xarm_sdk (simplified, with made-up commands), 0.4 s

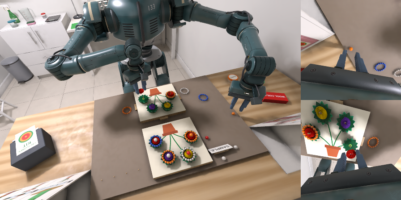R 374 -73 106, 0 0 -100, 43 -91 0, 30. L 570 309 65, 0 0 -100, -62 -78 0, 26. Base. Camera 875 -102 568, -67 9 -74, 23 97 -9
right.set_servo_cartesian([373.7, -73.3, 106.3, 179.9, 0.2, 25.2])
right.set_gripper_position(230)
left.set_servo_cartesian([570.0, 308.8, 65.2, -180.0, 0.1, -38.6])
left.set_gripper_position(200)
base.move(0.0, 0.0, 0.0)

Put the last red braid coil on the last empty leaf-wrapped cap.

right.set_servo_cartesian([383.0, -68.7, 88.5, 179.9, 0.2, 25.2])
right.set_gripper_position(172)
left.set_servo_cartesian([571.3, 307.6, 45.1, -179.9, 0.1, -38.6])
base.move(-0.1, 0.1, 0.0)
